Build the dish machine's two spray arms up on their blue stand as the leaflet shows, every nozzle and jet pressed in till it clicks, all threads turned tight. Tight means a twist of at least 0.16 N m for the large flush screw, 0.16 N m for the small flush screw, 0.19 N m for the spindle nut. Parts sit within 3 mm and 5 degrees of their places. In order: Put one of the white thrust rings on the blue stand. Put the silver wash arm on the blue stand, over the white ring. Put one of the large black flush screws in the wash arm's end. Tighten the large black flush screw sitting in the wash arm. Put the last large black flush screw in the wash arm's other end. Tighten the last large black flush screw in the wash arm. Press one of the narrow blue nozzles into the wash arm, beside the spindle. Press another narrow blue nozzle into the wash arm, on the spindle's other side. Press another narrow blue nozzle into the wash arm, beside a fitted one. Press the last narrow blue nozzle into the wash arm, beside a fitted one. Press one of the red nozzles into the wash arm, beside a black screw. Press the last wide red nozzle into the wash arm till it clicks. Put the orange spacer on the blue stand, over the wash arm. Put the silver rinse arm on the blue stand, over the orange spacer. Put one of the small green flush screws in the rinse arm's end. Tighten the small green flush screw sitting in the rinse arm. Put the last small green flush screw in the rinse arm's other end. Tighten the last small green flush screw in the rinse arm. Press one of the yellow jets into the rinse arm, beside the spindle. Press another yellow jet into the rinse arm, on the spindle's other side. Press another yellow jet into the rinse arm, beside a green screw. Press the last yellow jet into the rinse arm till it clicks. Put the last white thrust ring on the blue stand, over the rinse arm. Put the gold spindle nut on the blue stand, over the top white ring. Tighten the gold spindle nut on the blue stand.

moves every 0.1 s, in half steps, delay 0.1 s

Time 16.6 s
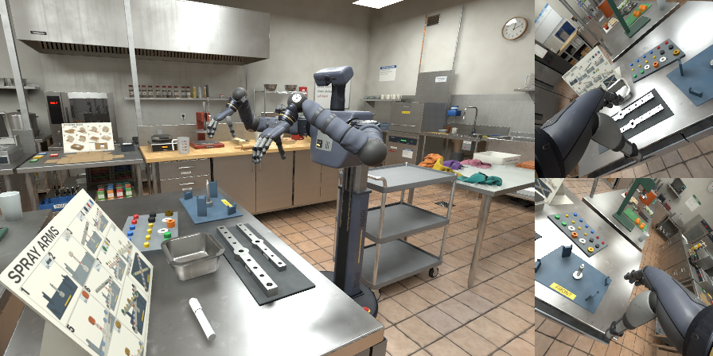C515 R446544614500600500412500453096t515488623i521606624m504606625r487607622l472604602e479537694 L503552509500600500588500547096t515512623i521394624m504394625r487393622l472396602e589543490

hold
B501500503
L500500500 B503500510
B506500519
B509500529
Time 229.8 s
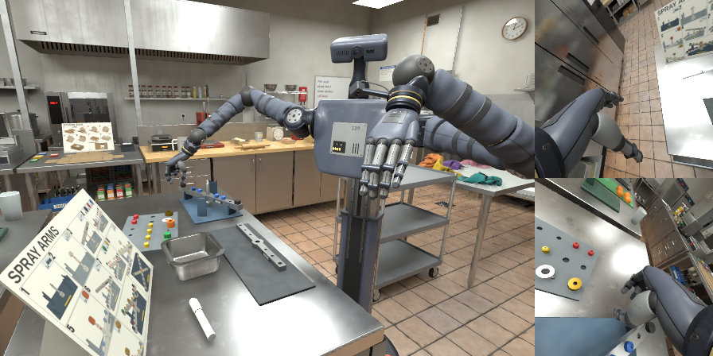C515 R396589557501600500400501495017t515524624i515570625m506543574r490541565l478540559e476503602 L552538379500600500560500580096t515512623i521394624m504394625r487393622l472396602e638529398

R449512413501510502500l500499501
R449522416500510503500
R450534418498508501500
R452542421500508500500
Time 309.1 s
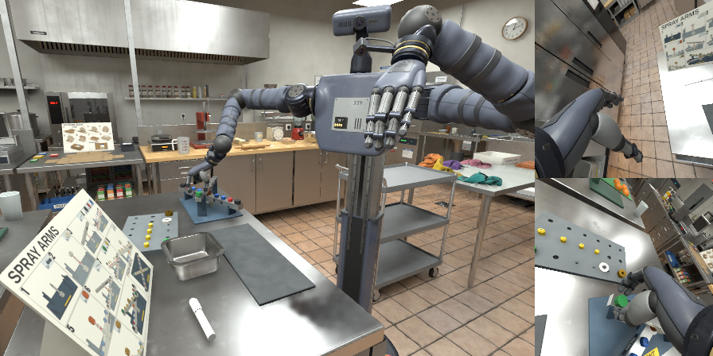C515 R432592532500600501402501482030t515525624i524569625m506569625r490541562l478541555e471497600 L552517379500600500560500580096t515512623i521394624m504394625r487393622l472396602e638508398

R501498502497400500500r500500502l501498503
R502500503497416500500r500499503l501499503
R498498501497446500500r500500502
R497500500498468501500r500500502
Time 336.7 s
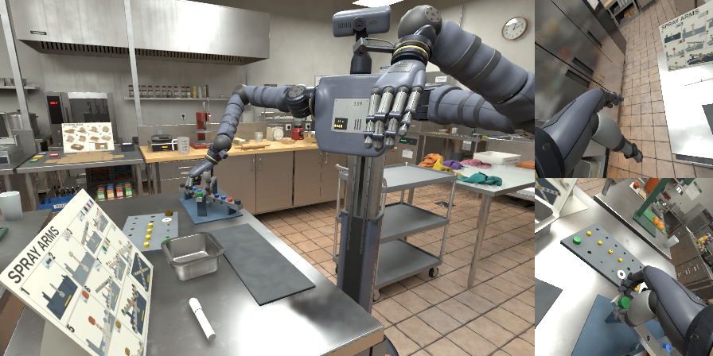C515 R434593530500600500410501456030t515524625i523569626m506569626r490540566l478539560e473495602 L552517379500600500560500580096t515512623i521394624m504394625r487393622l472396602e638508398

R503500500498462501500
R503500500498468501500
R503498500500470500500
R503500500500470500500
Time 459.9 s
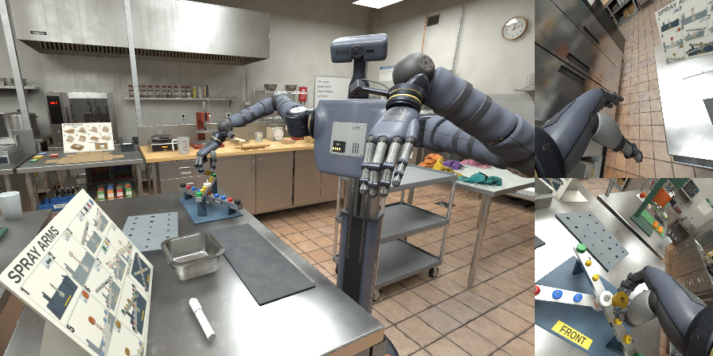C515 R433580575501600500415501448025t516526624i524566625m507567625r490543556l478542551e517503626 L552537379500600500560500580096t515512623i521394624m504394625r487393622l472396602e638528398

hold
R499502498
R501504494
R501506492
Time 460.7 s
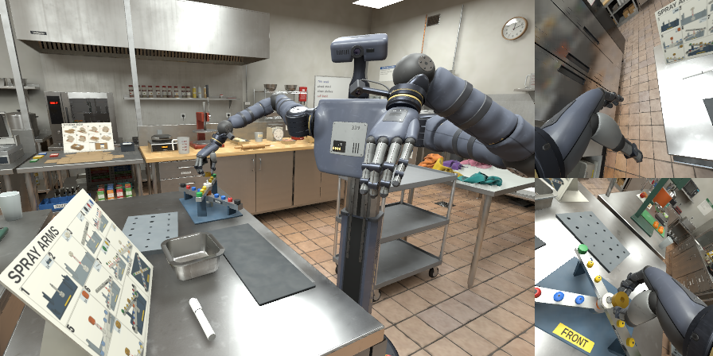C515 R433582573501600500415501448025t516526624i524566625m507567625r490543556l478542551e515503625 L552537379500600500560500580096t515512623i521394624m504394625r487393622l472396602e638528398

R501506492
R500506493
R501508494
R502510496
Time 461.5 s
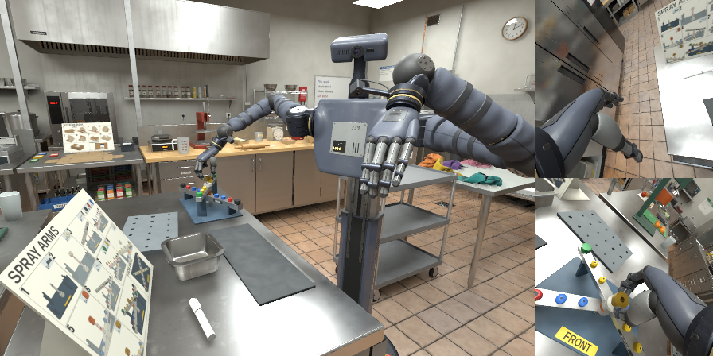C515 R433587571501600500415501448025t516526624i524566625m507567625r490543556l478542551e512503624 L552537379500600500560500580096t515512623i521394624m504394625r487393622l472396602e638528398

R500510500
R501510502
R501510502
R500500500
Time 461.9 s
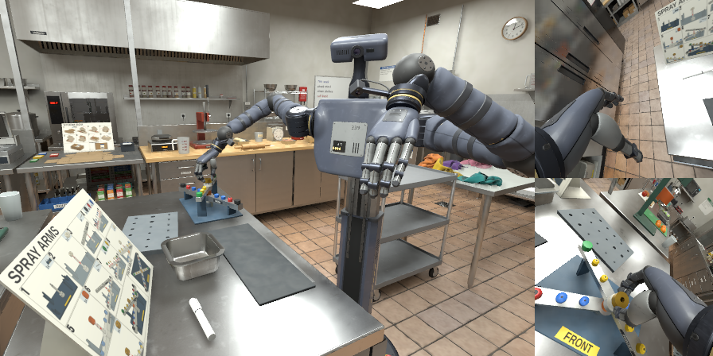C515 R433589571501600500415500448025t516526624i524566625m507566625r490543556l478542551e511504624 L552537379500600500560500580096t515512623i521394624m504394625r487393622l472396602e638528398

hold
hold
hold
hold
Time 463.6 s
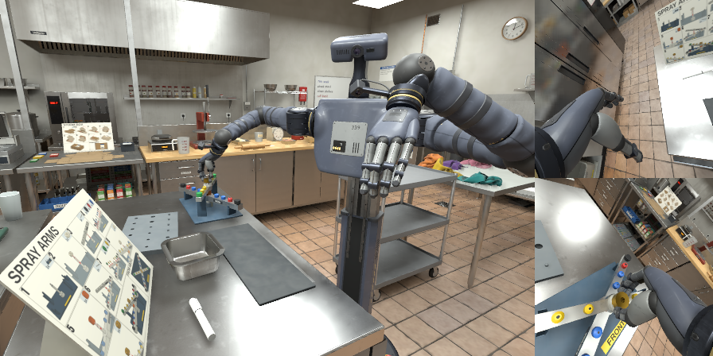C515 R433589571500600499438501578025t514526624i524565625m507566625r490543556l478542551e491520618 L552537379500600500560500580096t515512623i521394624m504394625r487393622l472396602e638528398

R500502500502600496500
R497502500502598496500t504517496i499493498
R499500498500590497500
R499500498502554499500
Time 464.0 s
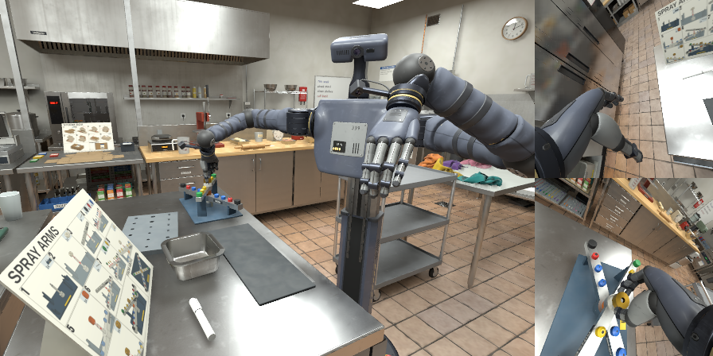C515 R433589571500600500505500600025t514526624i524565625m507567625r490543556l478542551e478523608 L552537379500600500560500580096t515512623i521394624m504394625r487393622l472396602e638528398

hold
R500502500499502498500
hold
hold
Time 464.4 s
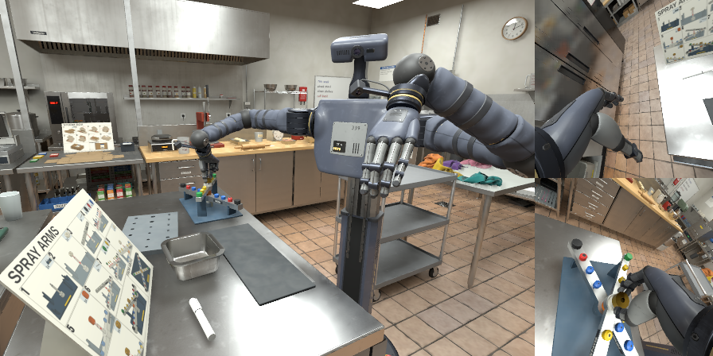C515 R433589571501600500513500599025t515526624i524566625m506567625r490543556l478542551e477523607 L552537379500600500560500580096t515512623i521394624m504394625r487393622l472396602e638528398

Rt502508498i500497499m499495498
R497502500499498498500t499500500i500499500m500499500
R497502500500494500500t500498500i500501500m500501500
R499502498500484500500t500497500i500503500m501503500
R502502499500452500500t500496500i500504500m500504500
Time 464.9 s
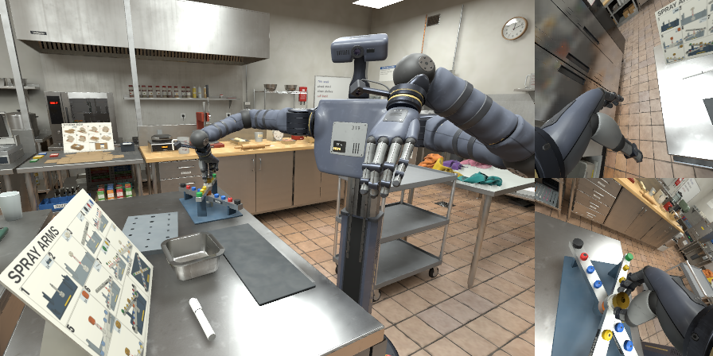C515 R433589571501600500507500600029t515524624i524567625m506569625r490543556l478542551e477523607 L552537379500600500560500580096t515512623i521394624m504394625r487393622l472396602e638528398

R502500499498420501500t500495500i500507500m500506500r500499502l500499501e544496538
R503498500497406500500r500496504l501498505
R503498500498402501500r500499505l500499503e570492548
R503498500498402501500r500497505l501498506
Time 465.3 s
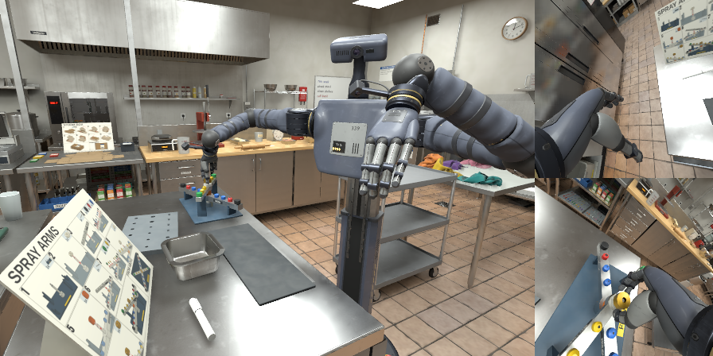C515 R433589571501600500444501583040t514519624i524573625m506574626r490541559l478540554e489521616 L552537379500600500560500580096t515512623i521394624m504394625r487393622l472396602e638528398

R502500499498402501500r500500506
R501500502498402501500
R503500500498402501500l500500502e588478531
R503500500497402500500r500500502
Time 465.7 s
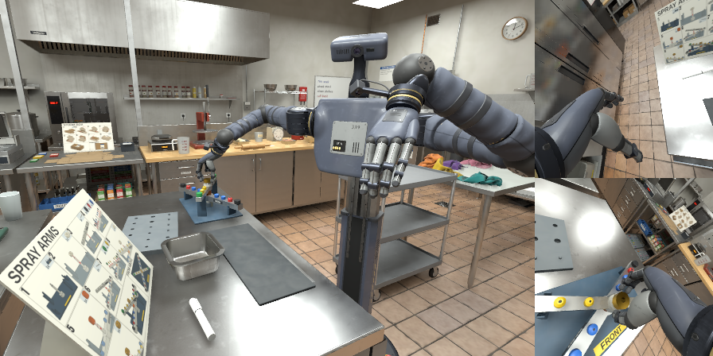C515 R433589571502600501403502523040t515519624i524574625m506575626r490540565l479539558e506516625 L552537379500600500560500580096t515512623i521394624m504394625r487393622l472396602e638528398

R501500502497406500500l500500501
R500498503497426502500
R498498501497448502500
R497500500496458501500
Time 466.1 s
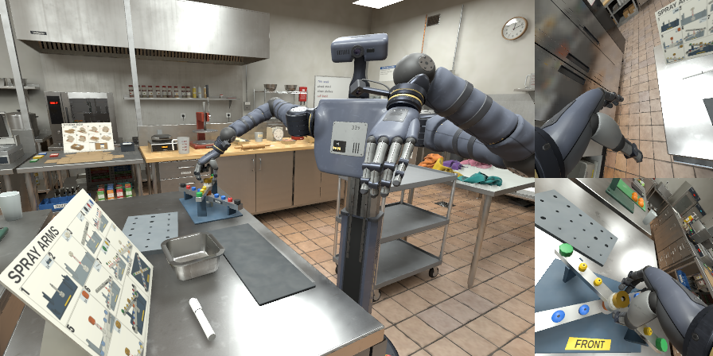C515 R433589571502600501406502466040t515519624i524574625m506575626r490540566l478539559e512506625 L552537379500600500560500580096t515512623i521394624m504394625r487393622l472396602e638528398

R498500501497458500500
R500500503500458500500e489474491
R500500503500458503500
R498500501498454501500
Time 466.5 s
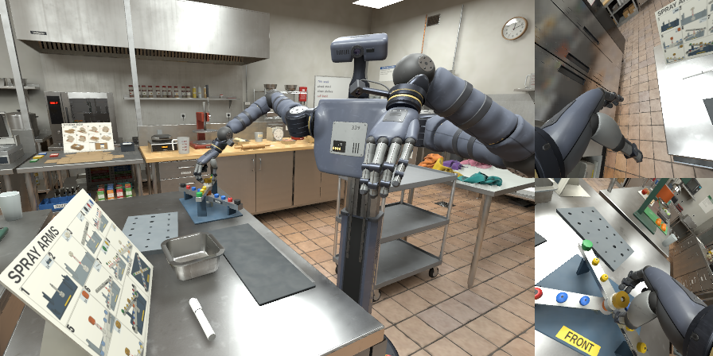C515 R433589571501600500418501442040t515519624i524574625m506575626r490540566l478539559e510502623 L552537379500600500560500580096t515512623i521394624m504394625r487393622l472396602e638528398

R500498500499452498500
R502500499500448500500
R500502500500432500500
R500500500498412501500
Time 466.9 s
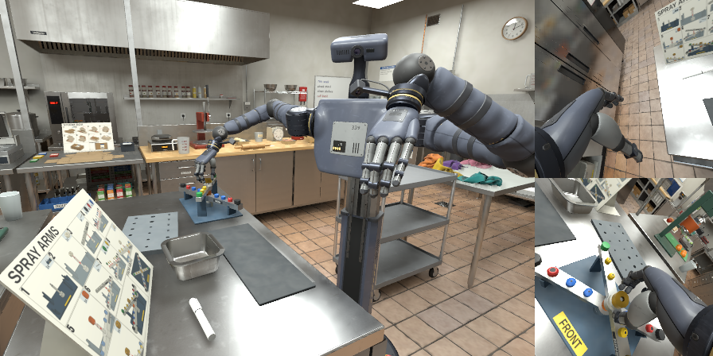C515 R433589571501600500446501416040t515519624i524574625m506575626r490540566l478539559e509517626 L552537379500600500560500580096t515512623i521394624m504394625r487393622l472396602e638528398

R500500500498402501500
R498500501500400500500
R498500501500400500500
R498500501500402500500
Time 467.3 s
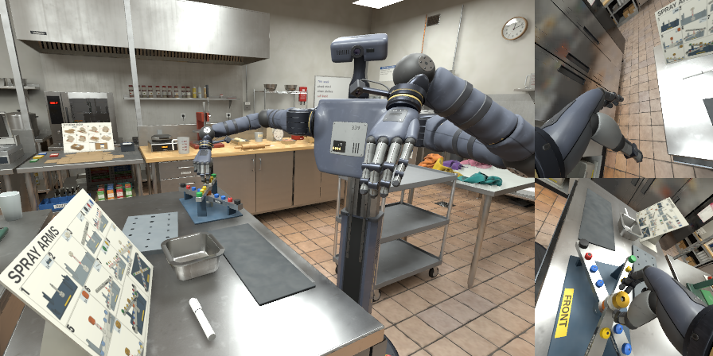C515 R433589571500600499516499401040t515519624i524574625m506575626r490540566l478539559e495524620 L552537379500600500560500580096t515512623i521394624m504394625r487393622l472396602e638528398

R500500500502402499500
R500502500502408499500
R500502500502442499500
hold
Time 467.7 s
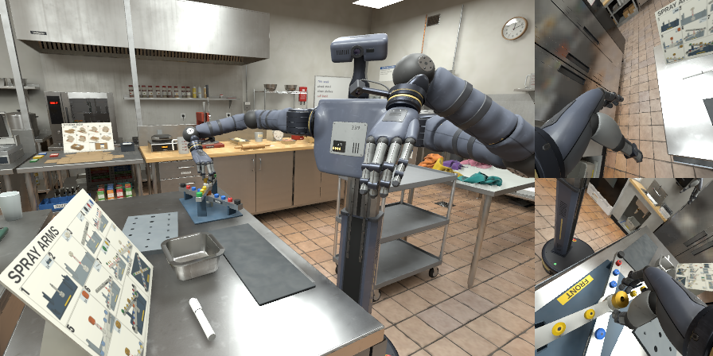C515 R433589571501600499576498436040t515519624i524574625m506575626r490540566l478539559e482524611 L552537379500600500560500580096t515512623i521394624m504394625r487393622l472396602e638528398

hold
hold
R503498500
R503498498
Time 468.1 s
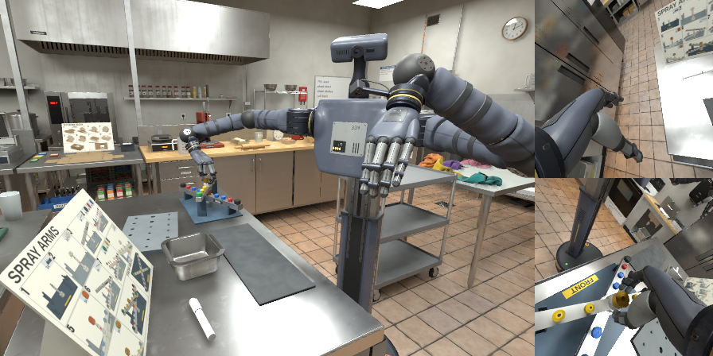C515 R433589571501600499577499436040t515519624i524574625m506575626r490540566l478539559e481524611 L552537379500600500560500580096t515512623i521394624m504394625r487393622l472396602e638528398

hold
R502500499
hold
hold
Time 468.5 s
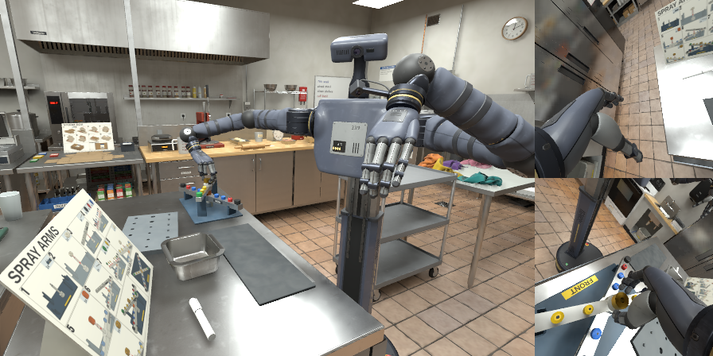C515 R434589571501600500577499436040t515519624i524574625m506575626r490540566l478539559e482524611 L552537379500600500560500580096t515512623i521394624m504394625r487393622l472396602e638528398

Rt500504500i500496500m500495500
R500500500500502500500t500505500i500495500
R500500500500504500500m500495500
R500500500500504500500t500504500i500496500m500496500
R500500500500506500500t501503499i499499499m500498499
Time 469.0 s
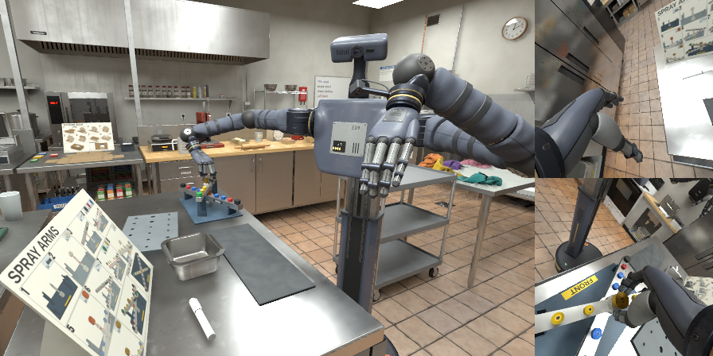C515 R433589571501600500576499435031t515523624i524569625m506569626r490540566l478539559e482524611 L552537379500600500560500580096t515512623i521394624m504394625r487393622l472396602e638528398

R502500499500516500500t501512497i499495499m500495498r500500498l501500498
R502500499500548500500t502517496i499494498m500493497r500500497
R502498499500578500500t501515496m500494498l501500497e558508538
R502498499500594500500t502517496i499493499m499493498r500500497
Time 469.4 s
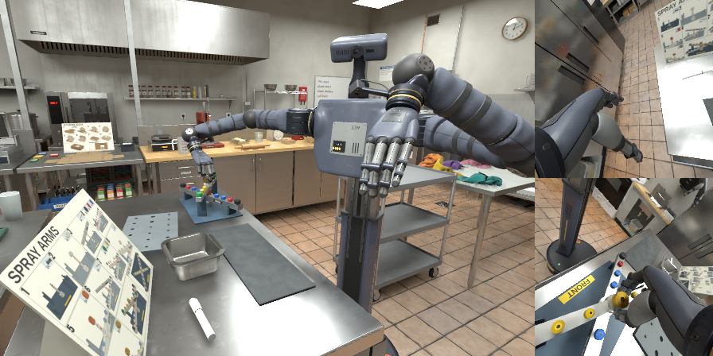C515 R433589571501600500549499413026t514526624i524566624m507567624r490540564l479539557e489524616 L552537379500600500560500580096t515512623i521394624m504394625r487393622l472396602e638528398

R502498499500598500500t502517495i499493498r500500497l501500497
R502498499502596499500t503521494i499491498m499490497
R500500500503596500500i499490498r500500497l500500498
R500500500501598502500t503518495i499492498r500500497l500500498
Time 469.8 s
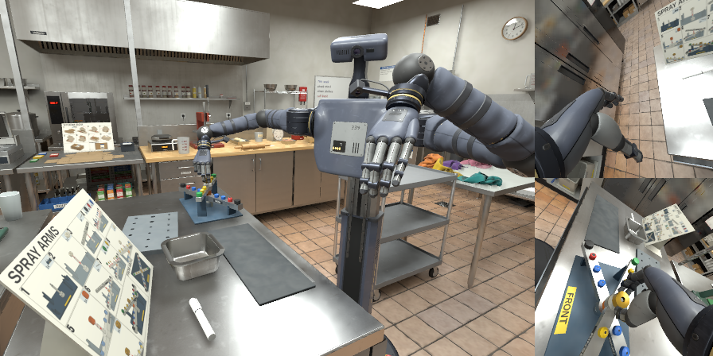C515 R433589571502600500488501401025t514526624i524566625m506567625r490540561l480539555e504521624 L552537379500600500560500580096t515512623i521394624m504394625r487393622l472396602e638528398

R500498500501594502500t503517496m500492498l500500498
R500498500501574502500t503514496i499494498m500493498r500501497l500501498
R498500501501554502500t502512497i499495498m500494498
R498500501500544500500t502510498i499496499m500495498
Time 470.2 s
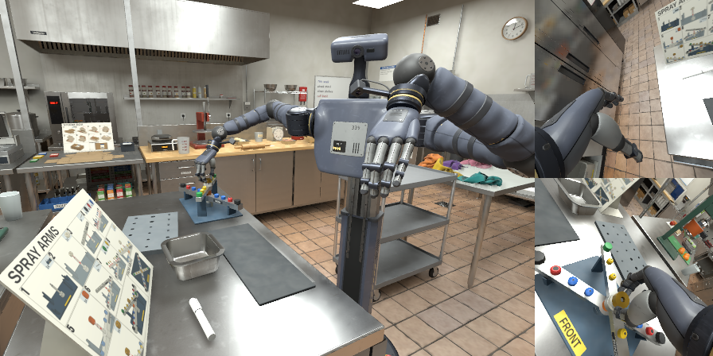C515 R433589571501600500429501429025t515526624i524566625m506567625r490540557l479540552e511507625 L552537379500600500560500580096t515512623i521394624m504394625r487393622l472396602e638528398

R498498501500544500500t501509498r499501499l500501499e484428477
R500500500500542500500e481438477
R500500500500538500500r499501499l500501499e492470489
R500500500500538500500r500502499
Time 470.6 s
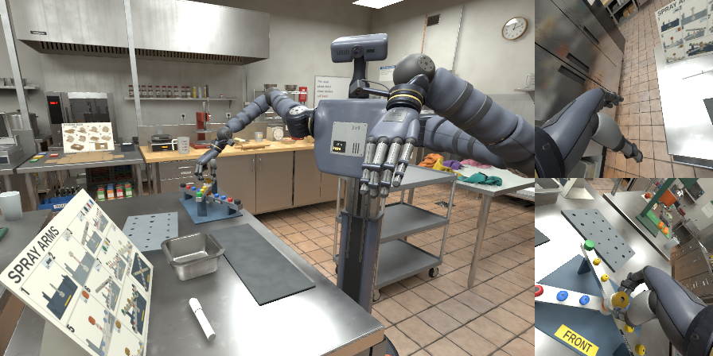C515 R433589571501600500411501454026t515525624i524566625m506567625r490541556l478541551e508496621 L552537379500600500560500580096t515512623i521394624m504394625r487393622l472396602e638528398

R501500502500538500500
R501500502500538500500
R501500502502548499500
R500500500502570499500
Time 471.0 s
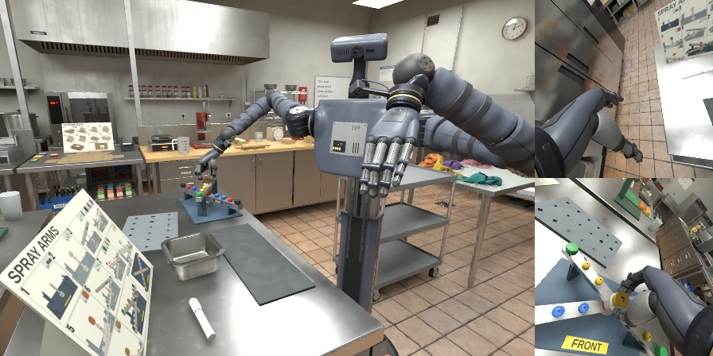C515 R433589571501600500402501478026t515526624i524567625m506567625r490543556l478541551e510504624 L552537379500600500560500580096t515512623i521394624m504394625r487393622l472396602e638528398

R500500500502588499500
R500500503500596500500
R500500503502598499500e429540479
R501500502502598499500t500511498i499495499
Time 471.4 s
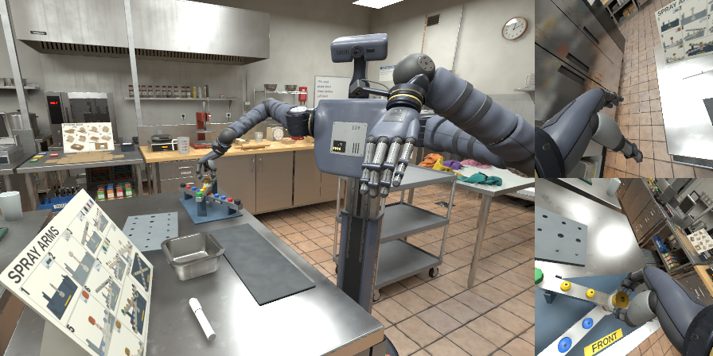C515 R433589571501600499414501550026t516525624i524566625m506567625r490543556l478541551e499513621 L552537379500600500560500580096t515512623i521394624m504394625r487393622l472396602e638528398

R501500502502598499500
R501500502503598498500
R501500502503596498500
R502500503503596498500t501509498i499496499m500496499
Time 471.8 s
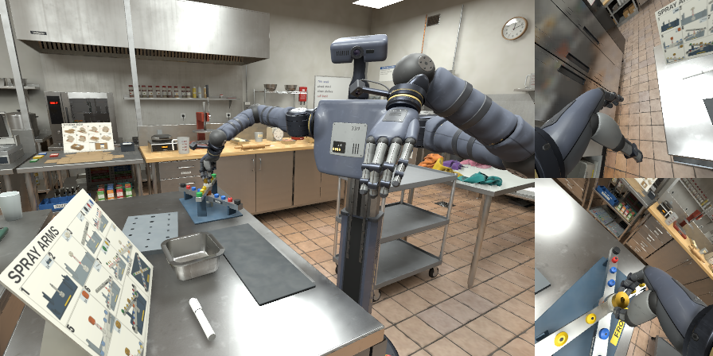C515 R433589571501600499461501592026t515525624i524566625m506567625r490543556l478541551e483519612 L552537379500600500560500580096t515512623i521394624m504394625r487393622l472396602e638528398

R504500502502582499500i499497499
R503500500502544499500t501508498m500497499
hold
hold
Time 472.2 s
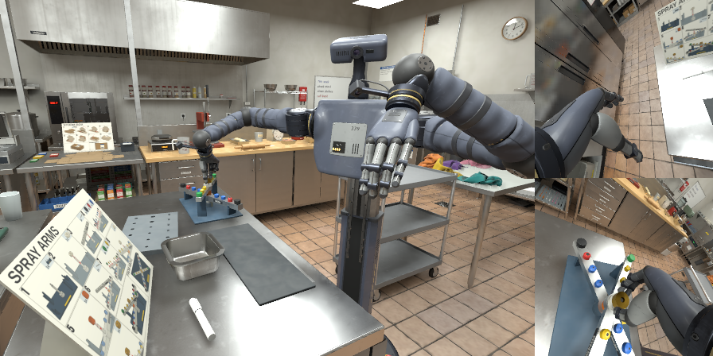C515 R433589571501600500507500600026t515525624i523566625m506567625r490543556l478541551e477521607 L552537379500600500560500580096t515512623i521394624m504394625r487393622l472396602e638528398

Rt501510498i500496499m500496499
Rt500506499i500498500m500498500
Rt500501500i500499500m500499500
R502500503500496500500t500499500i500501500m500501500
R501500502500492500500t500497500i499503500m500503500
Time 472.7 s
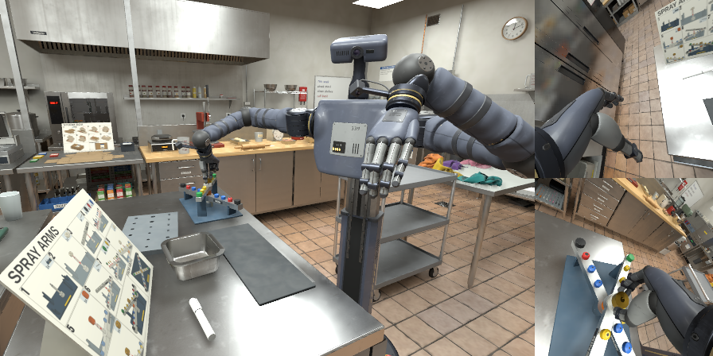C515 R433589571501600500507500600028t515524624i524567625m506567625r490543556l478541551e477520607 L552537379500600500560500580096t515512623i521394624m504394625r487393622l472396602e638528398

R501500502498476501500t500497500i499504500m500504500
R500500500497442500500t499496500i500505500m500506500r500499501l500499501e530494525
R500498500498416501500t499496500i500505500r500499502l501498503
R500498500498406501500t500498500m500503500r500498506l500498505
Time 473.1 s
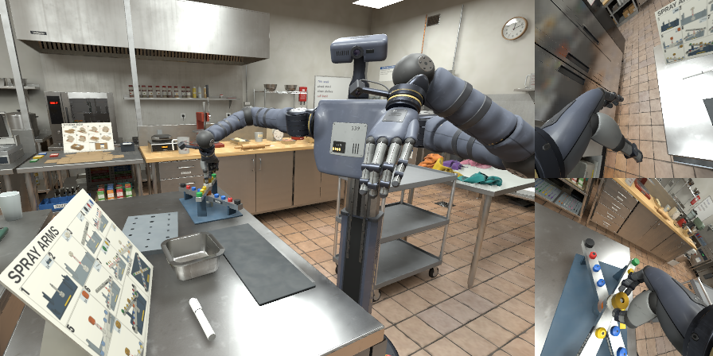C515 R433589571501600499468501595038t515519624i523572625m506573625r490542557l478540552e483519612 L552537379500600500560500580096t515512623i521394624m504394625r487393622l472396602e638528398

R500498500498402501500i500502500r500499504e573476544
R500498500498402501500t500501500m500501500r500497504l500500502
R502500499498402501500r500498503l500501503e585474538
R502500499498402501500r500499503
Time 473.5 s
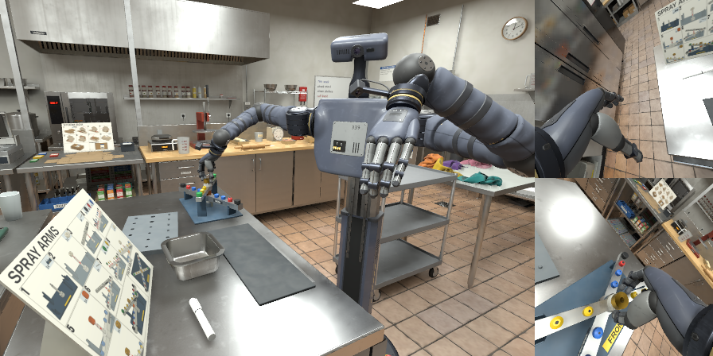C515 R433589571502600500417502556040t515519624i523574625m506574625r490540562l478539556e499513621 L552537379500600500560500580096t515512623i521394624m504394625r487393622l472396602e638528398

R500500500498404501500r500500502
R500500500497406500500r500500502l501500502
R500498500496414501500r500501502
R497496500497438502500e509452491
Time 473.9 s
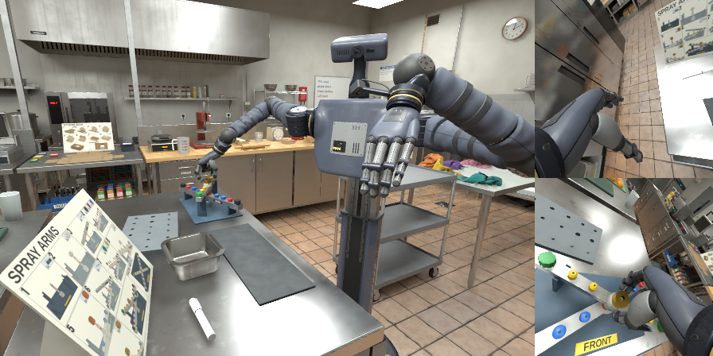C515 R434589571503600501401503488040t515519624i523574625m506574625r490539565l478540559e509503623 L552537379500600500560500580096t515512623i521394624m504394625r487393622l472396602e638528398

R497498500497458502500l500499501
R500500500498464501500
R498500501498466501500e482462481
R497498500498468501500e495496496
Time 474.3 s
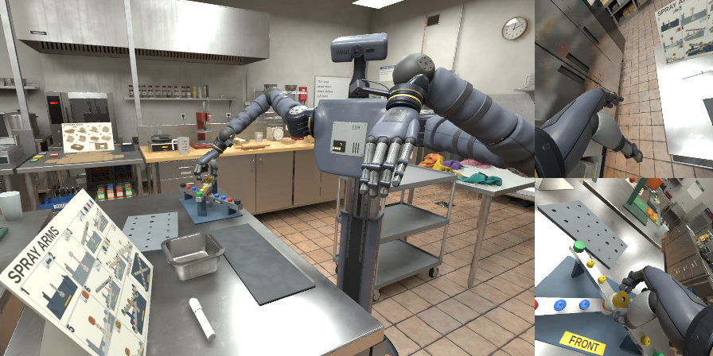C515 R433589571502600500412501452040t515519624i523574625m506574625r490540566l478539560e507494620 L552537379500600500560500580096t515512623i521394624m504394625r487393622l472396602e638528398

R497498502500464500500
R500500503500456500500
R502500499498450501500
R502500499498446501500
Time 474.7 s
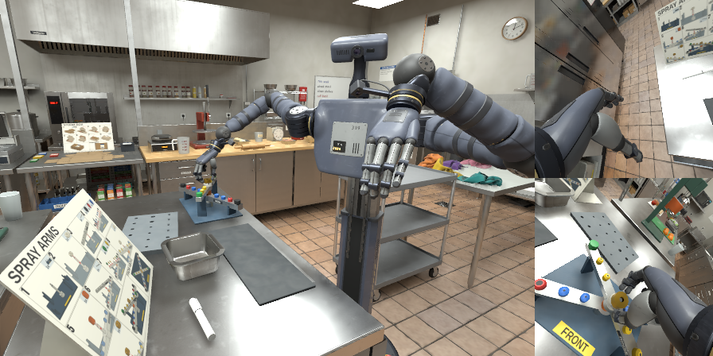C515 R433589571501600500431501428040t515519624i523574625m506574625r490540566l478539560e510507625 L552537379500600500560500580096t515512623i521394624m504394625r487393622l472396602e638528398

R502500499500434500500
R500500497500416500500
R499500498500406500500
R500500500500402500500
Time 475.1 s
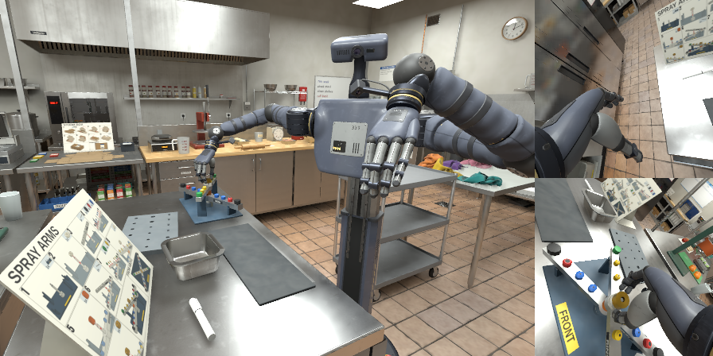C515 R433589571501600500474500403040t515519624i523574625m506574625r490540566l478539560e504521624 L552537379500600500560500580096t515512623i521394624m504394625r487393622l472396602e638528398

R500500500500402500500
R500500500500402500500
R501502502500402500500
R501502502502404499500
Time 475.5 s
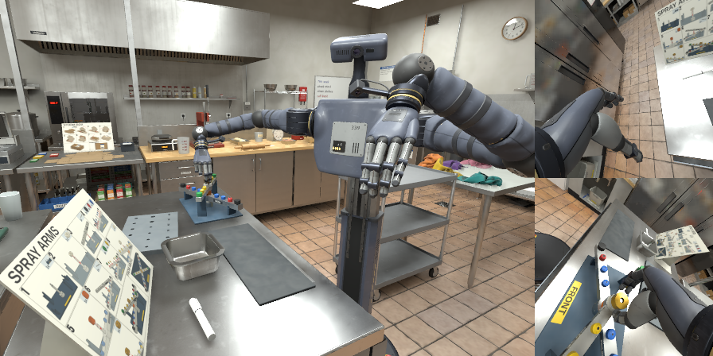C515 R433589571500600498554498416040t515519624i523574625m506574625r490540566l478539560e488524616 L552537379500600500560500580096t515512623i521394624m504394625r487393622l472396602e638528398

R501502502502432499500
R501502502502472499500
hold
R502500503503500500500
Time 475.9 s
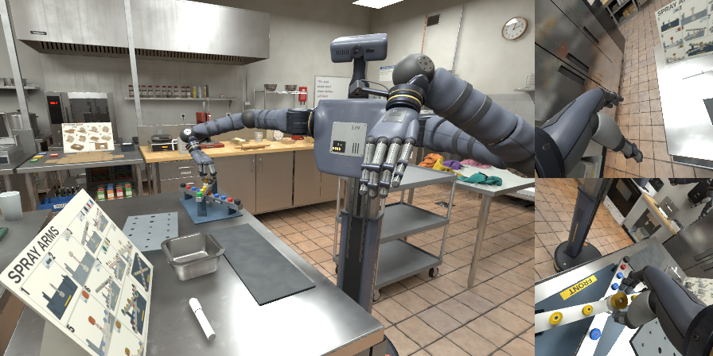C515 R433589571501600499577498436040t515519624i523574625m506574625r490540566l478539560e482523611 L552537379500600500560500580096t515512623i521394624m504394625r487393622l472396602e638528398

hold
Rt500502500i500499500m500498500
R499500498t500505500i500496500m500495500
R499502498500502500500t500505500
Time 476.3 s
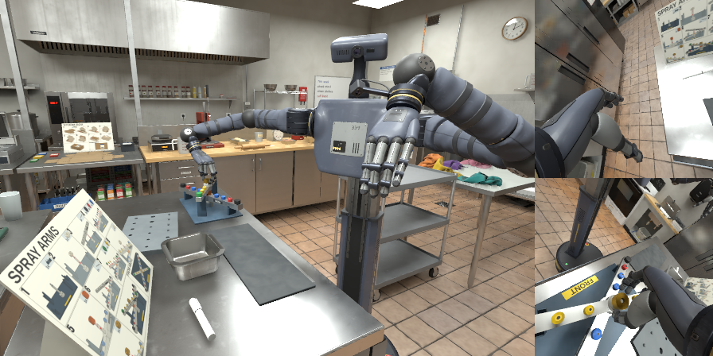C515 R434589571501600500577499436037t515521624i523573625m506573625r490540566l478539560e482523611 L552537379500600500560500580096t515512623i521394624m504394625r487393622l472396602e638528398

R499502498500504500500t500505500i500496500m500495500
R500500500500504500500t500499500i500496500m500496500
R500500500500506500500t500506499i500499500m500498499l500500499
R502500499500510500500t501515496i500495499m500495498r500500497l501500497
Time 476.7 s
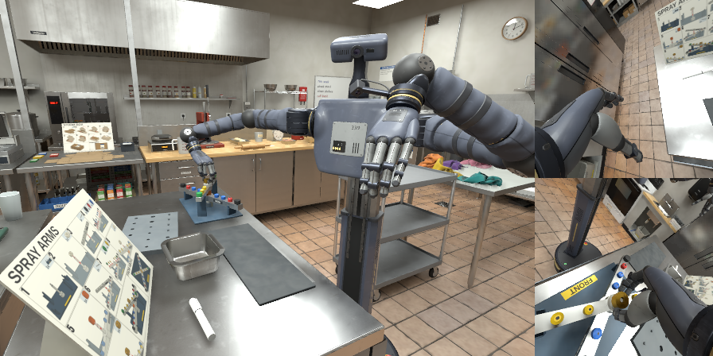C515 R433589571501600499575499434030t515523625i523568625m506567625r490540566l478539560e482523611 L552537379500600500560500580096t515512623i521394624m504394625r487393622l472396602e638528398

R502500499500536500500t502522494i499493498m500493497
R502498499502572499500r500500497
R502498499502592499500t502521494i499492498m500491497r500500497l501501497e567504541
R502498499500596500500t502520495r500500497
